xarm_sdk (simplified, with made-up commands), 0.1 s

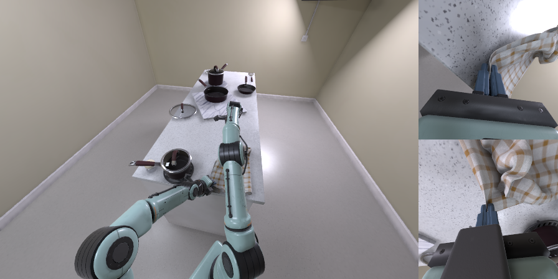R 345 -608 1018, 5 3 -100, -51 86 0, 2. L 251 -359 921, 1 -70 -71, -14 -70 70, 7. Camera 10 -61 1623, 48 -54 -69, -75 -67 0
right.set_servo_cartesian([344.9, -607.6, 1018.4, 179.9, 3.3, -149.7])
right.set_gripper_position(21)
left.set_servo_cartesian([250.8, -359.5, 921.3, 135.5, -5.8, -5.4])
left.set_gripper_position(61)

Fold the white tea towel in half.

right.set_servo_cartesian([349.0, -610.7, 1007.4, 180.0, 3.3, -149.6])
right.set_gripper_position(0)
left.set_servo_cartesian([250.3, -358.6, 917.1, 136.1, -5.6, -5.5])
left.set_gripper_position(50)
